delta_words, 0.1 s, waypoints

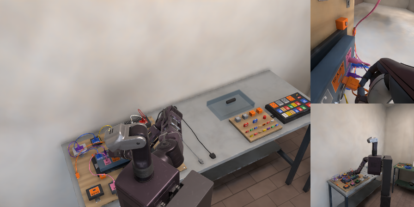R -303 1217 1026, -31 52 80, -95 -16 -27, 0, tips 13 30 91, 16 43 92, 6 37 53, -8 36 47, -18 35 43. Base. Camera 1311, -4 65 75, 100 6 0

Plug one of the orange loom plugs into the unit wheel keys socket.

R right 2 down 7 near 3 tipaway 0 open 1t502507497i501494497m500499502r500500500l500500500 B500500500
